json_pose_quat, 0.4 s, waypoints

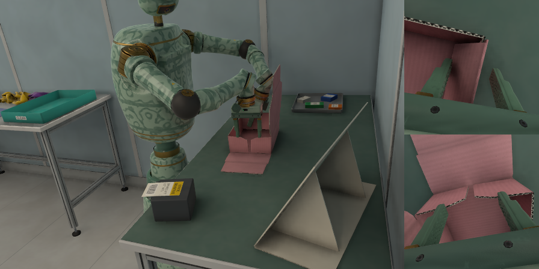R 439 -133 85, 1 -1 -100, -100 -2 -1, 75. L 397 110 40, -36 -6 -93, -2 100 -5, 56. Base. Camera 726 -1304 595, -35 86 -38, 94 33 -12
{"right": {"position": [0.439, -0.133, 0.085], "rotation": [0.000, -0.714, 0.700, -0.005], "gripper": 0.075}, "left": {"position": [0.397, 0.110, 0.040], "rotation": [0.181, 0.006, -0.983, 0.028], "gripper": 0.056}, "base": [0.000, 0.000, 0.000]}

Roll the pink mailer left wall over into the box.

{"right": {"position": [0.439, -0.133, 0.078], "rotation": [-0.003, -0.714, 0.700, -0.002]}, "left": {"position": [0.384, 0.112, 0.038], "rotation": [0.239, 0.006, -0.971, 0.002]}}
